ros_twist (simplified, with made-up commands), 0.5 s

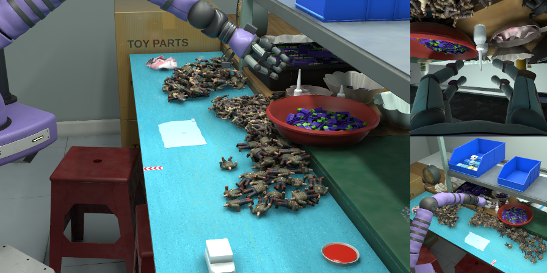R 627 554 125, 80 32 -51, -37 93 0, 51, tips 18 -34 146, 18 33 147, -18 33 147, -18 -33 147. Camera 1331 -741 520, -55 75 -38, 81 59 1

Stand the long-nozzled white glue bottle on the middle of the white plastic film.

twist: {linear: {x: -0.005, y: 0.016, z: -0.006}, angular: {x: 0.00, y: 0.00, z: 0.03}}
gripper: {position: 0.051}
thumb: {thumb_x: 0.000, thumb_y: 0.000, thumb_z: 0.000}
index: {index_x: 0.000, index_y: 0.000, index_z: 0.000}
middle: {middle_x: 0.000, middle_y: 0.000, middle_z: 0.000}
ring: {ring_x: 0.000, ring_y: 0.000, ring_z: 0.000}
